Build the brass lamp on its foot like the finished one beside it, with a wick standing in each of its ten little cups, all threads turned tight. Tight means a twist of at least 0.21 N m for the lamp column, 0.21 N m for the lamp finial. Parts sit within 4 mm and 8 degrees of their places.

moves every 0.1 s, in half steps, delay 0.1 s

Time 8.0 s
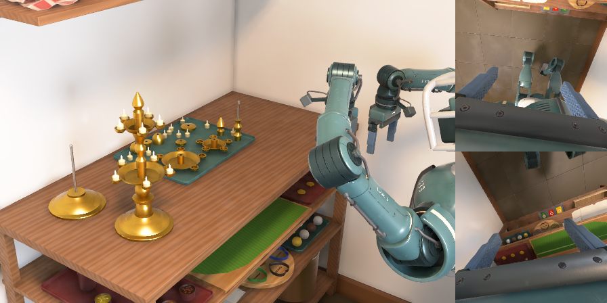C527 R619690645499600500433499426110e691648665 L570664571500600500567500575110e556628499

hold
R500498500 L500496500
R500490500e500488500 L500488500e500488500
R500476500e500476500 L500478500e500476500
R500466500e500466500 L500468500e500466500
R500460500e500460500 L500460500e500462500
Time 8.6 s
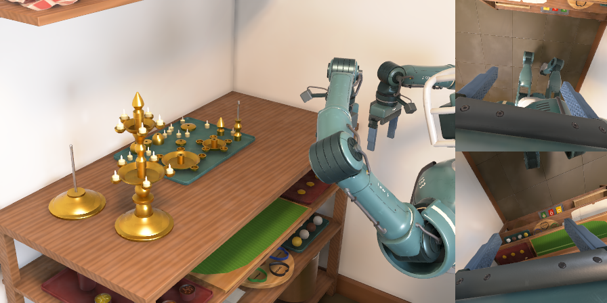C527 R619685645499600500433499426110e691643665 L570659571500600500567500575110e556624499

R500450500e498456499 L500450500e502456501
R500448500e498456499 L500448500e502456501
R500454500e500458500 L500454500e502458501
R500458500e500458500 L500460500e500460500
R500462500e500460500 L500462500e498460499
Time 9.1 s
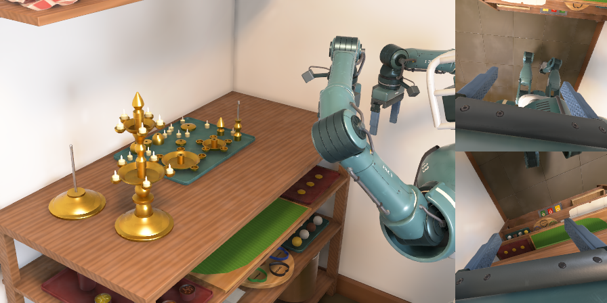C527 R619673645499600500433499426110e691631665 L570647571500600500567500575110e556612499

R500462500e500460500 L500462500e498460499
R500460500e500460500 L500460500e500460500
R500460500e500460500 L500460500e500460500
R500460500e500460500 L500458500e500458500
R500460500e500458500 L500458500e500458500
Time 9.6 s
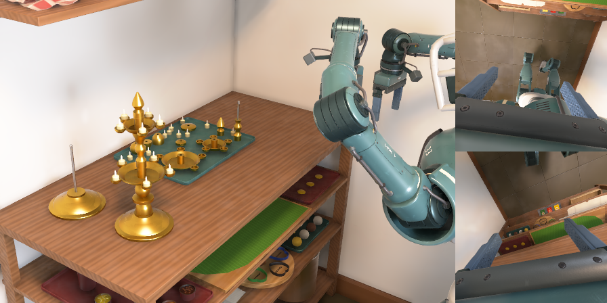C527 R619662645499600500433499426110e691620665 L570636571500600500567500575110e556601499

R500458500e500458500 L500458500e500458500
R500458500e500458500 L500460500e500458500
R500458500e500458500 L500460500e500458500
R500458500e500458500 L500458500e500458500
R500460500e500458500 L500460500e500458500
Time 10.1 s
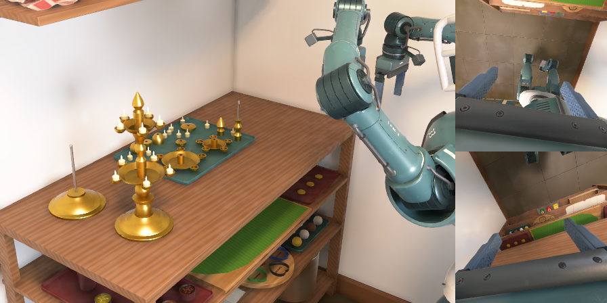C527 R619650645499600500433499426110e691609665 L570624571500600500567500575110e556589499

R500460500e500460500 L500460500e500460500
R500460500e500460500 L500460500e500460500
R500466500e500462500 L500464500e498462499
R500476500e501466503 L500476500e497464498
R500488500e501480503 L500488500
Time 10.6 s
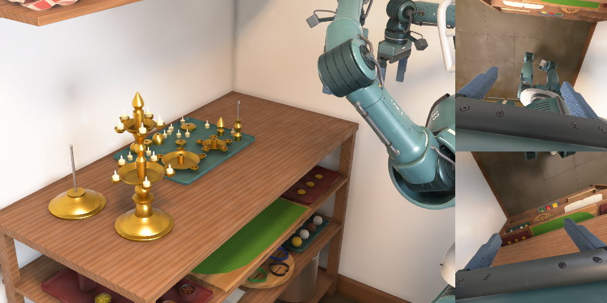C527 R619641645499600500433499426110e691600665 L570615571500600500567500575110e556581499

hold
hold
hold
hold
hold
B501499502
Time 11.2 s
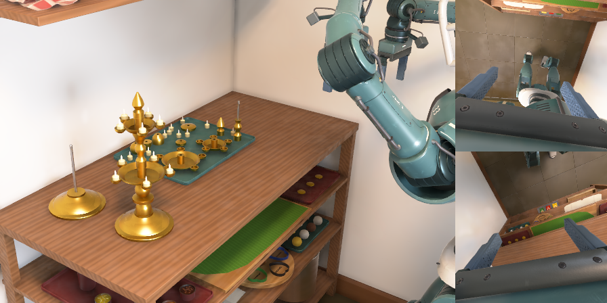C527 R619640645499600500433499426110e691598665 L570614571500600500567500575110e555578499

B504496509
B508492520
B512488530
B516485540
B520481549
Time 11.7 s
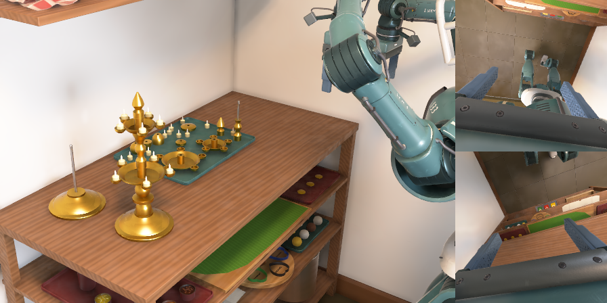C527 R612640647499600500438499422110e684598671 L568614571500600500561500579110e558578498

B524478557
B527476563
B530474569
B532472574
B533471578
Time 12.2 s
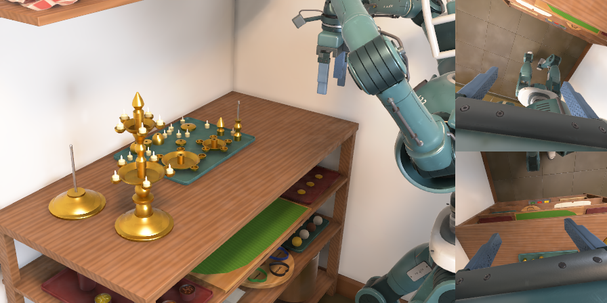C527 R587640654499600500458499409110e654598692 L562614569500600500541500591110e568578496

B533470580
B534470580
B534470580
B533471578
B531473574
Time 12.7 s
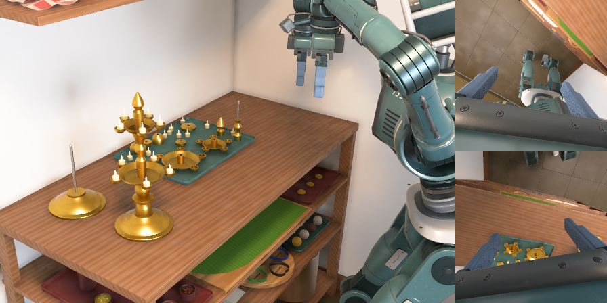C527 R550640652500600499490499401110e596598711 L554614564500600500509500600110e585578497

B529474569
B527476562
B523479555
B520482548
B516485539
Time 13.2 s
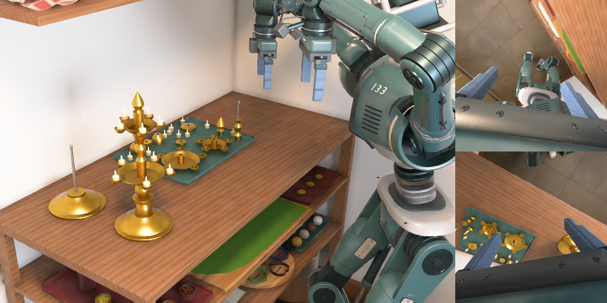C527 R528640645500600499511499401110e563598712 L550614559500600500488500599110e594578500

B512489529
B507493519
B503496509
hold
hold
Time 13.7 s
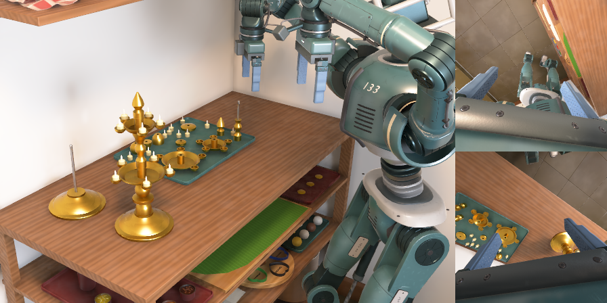C527 R520640641500600499519499402110e546598710 L549614557500600500480500598110e598578502

hold
hold
R489512512501518498460
R477524524499540497460
R467534537499558495460
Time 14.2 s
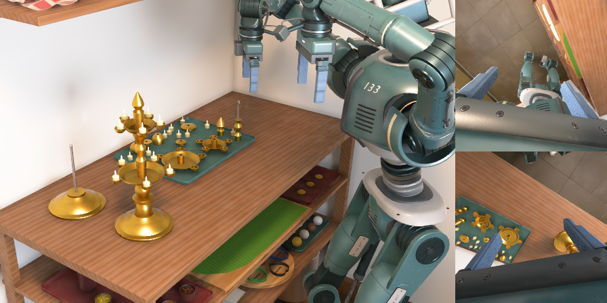C527 R518643643501600499504499400098e547599712 L549614557500600500481500598110e598578502

R461540544500568493460e509518521
R459544548499574495460
R461542547499574495460
R462540550499574495460
R462540550498574496464
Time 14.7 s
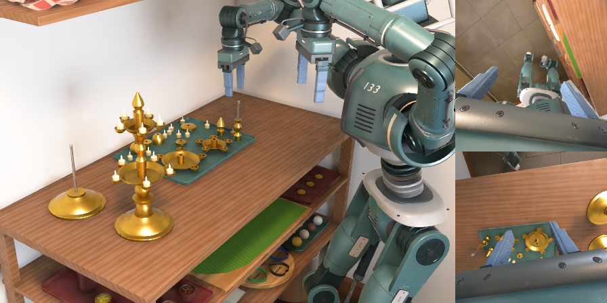C527 R507654656506600495441500419053e549606718 L549614557500600500481500598110e598578502

R461540551497576498500e517524526
R463538552495576497500e518522524
R464536553495574497500e519520523
R465536556494574499500
R465534556496574500500
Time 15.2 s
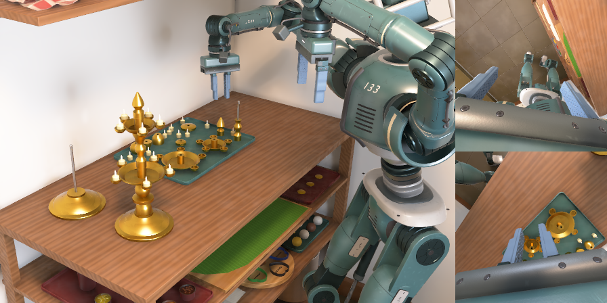C527 R498664669503599488404500470026e553611724 L549614557500600500481500598110e598578502

R466534559494574499500e518538524
R468534560495574501500
R468534563495576501500
R467530564495576504500
R469530565495574504500
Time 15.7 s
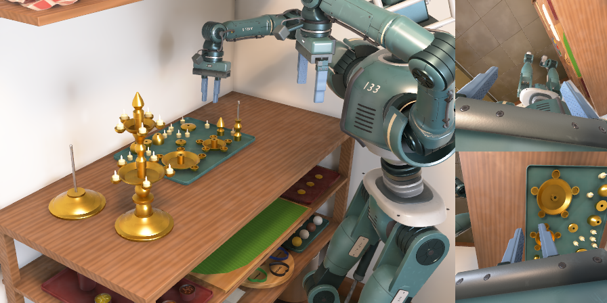C527 R489673686493598483408500540026e559620730 L549614557500600500481500598110e598578502

R473528567495574504500
R473528570495574504500
R472528572497574505500
R474528573499576506500
R474528573499576506500
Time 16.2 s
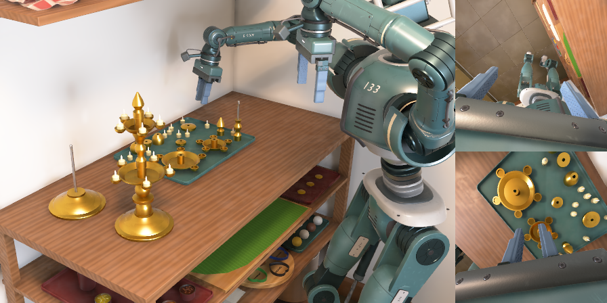C527 R481681707477597491462500593026e565626734 L549614557500600500481500598110e598578502

R476528574499576506500
R476528574500574507500
R479530573500574507500
R485530570503574506500
R490532568503576506500
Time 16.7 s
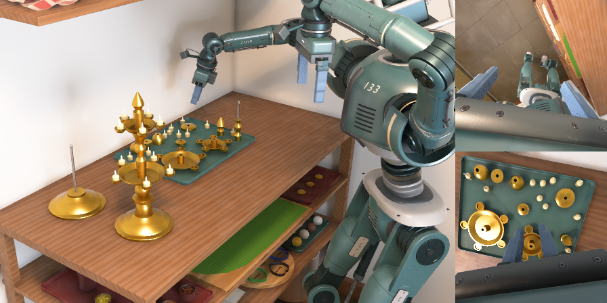C527 R475689727471595510531500595026e564628734 L549614557500600500481500598110e598578502

R497536565503576506500
R502538564504576505500
R509540561506576506500
R514544556506576506500e478512490
R521546551507574504500e475516488
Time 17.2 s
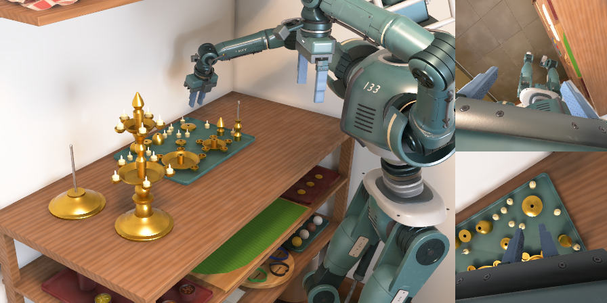C527 R476699742479593529582500558026e560629732 L549614557500600500481500598110e598578502

R528548548506574501500
R533550547506576501500
R536550542506572501500
R531542530506558501500
R524530518504542500500
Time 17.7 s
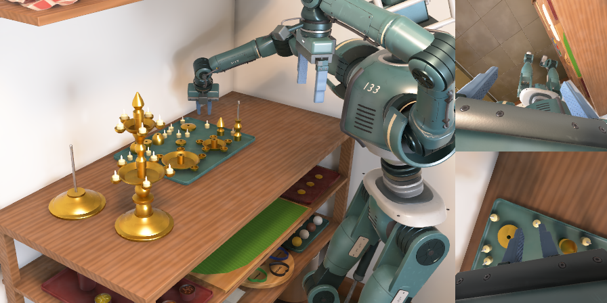C527 R485713755504591541599500489026e552634727 L549614557500600500481500598110e598578502

R513516510503522499500
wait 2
R500498500
R500502500
R499518506
R498534511
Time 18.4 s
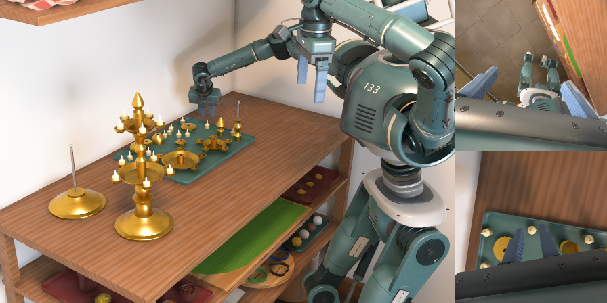C527 R487715756509591542598500480026e550636726 L549614557500600500481500598110e598578502

R499540506
R497536501
R500522500
R500510500500500500489
hold
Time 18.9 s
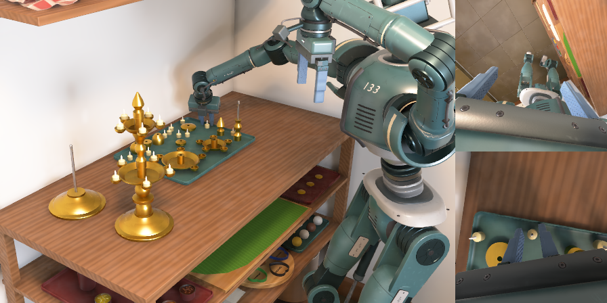C527 R486724758509591542598500480026e547640724 L549614557500600500481500598110e598578502

hold
hold
hold
hold
R499478497
R497456494499498502500
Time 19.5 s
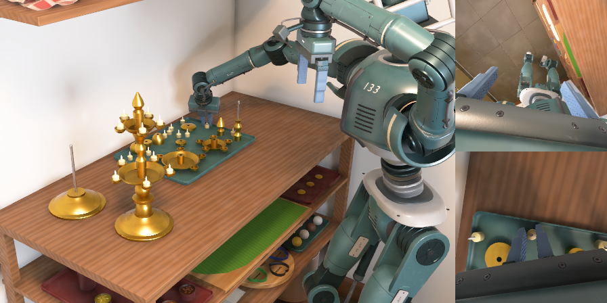C527 R486724758509591542598500480017e548639724 L549614557500600500481500598110e598578502

R487456479499490502500
R476468461500482500500
R465484441501472498500e488484493
R464496426500466500500e489488491
R485504426500464500500
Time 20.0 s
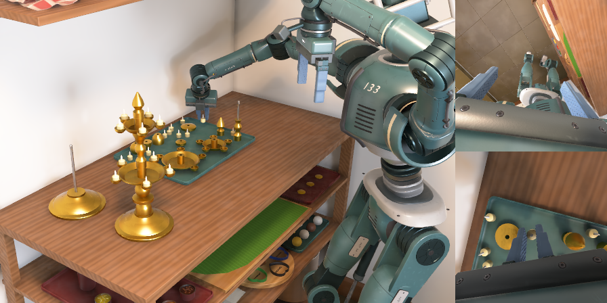C527 R480715747501591542600500496017e548634724 L549614557500600500481500598110e598578502

R513506434498464499500
R542504443498464499500
R560504452500464500500
R557504461500472500500
R542502471500480500500
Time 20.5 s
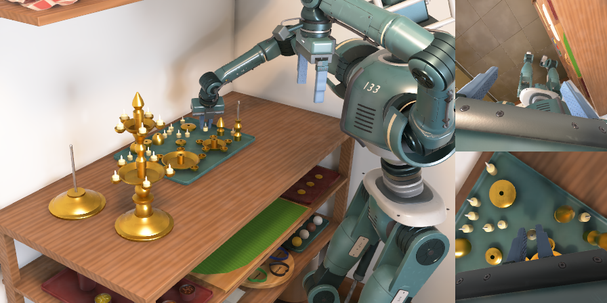C527 R488716731488591540596500529017e560634732 L549614557500600500481500598110e598578502

R522502485
R506502497498498499500
R500502500498500499500
R500500500
R500502500
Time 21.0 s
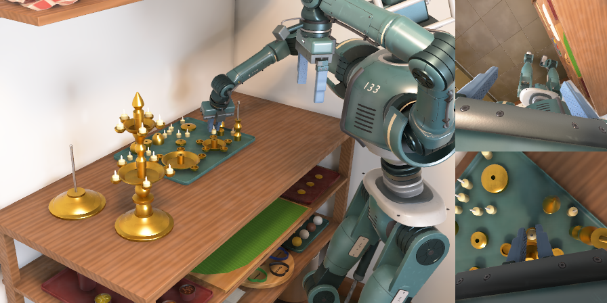C527 R492717729485591539594500535017e563634734 L549614557500600500481500598110e598578502

R499510497
R498518496501500498500
R498520499
R498516499
R501510498
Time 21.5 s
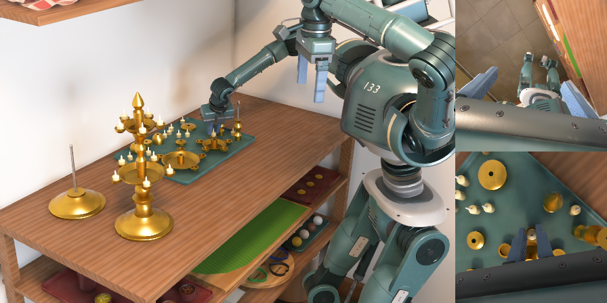C527 R492720728486591539594499535017e560635733 L549614557500600500481500598110e598578502

R500504500502500501509
hold
hold
hold
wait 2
R500480500
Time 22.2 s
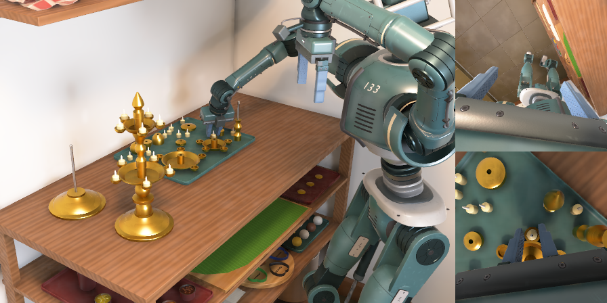C527 R492721728485590540594500535026e560635732 L549614557500600500481500598110e598578502

R497458501497496501500
R487448502497480501500
R475450507500460500500
R466458510500444500500
R461468512500434500500
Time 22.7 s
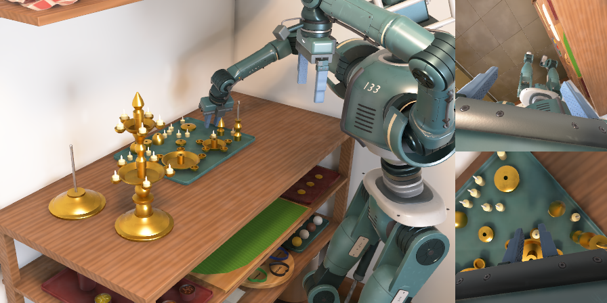C527 R488710729477591535584500554026e567634736 L549614557500600500481500598110e598578502

R456486512500430500500
R454500512500430500500
R453516514500430500500
R453526514500428500500
R454528512500430500500
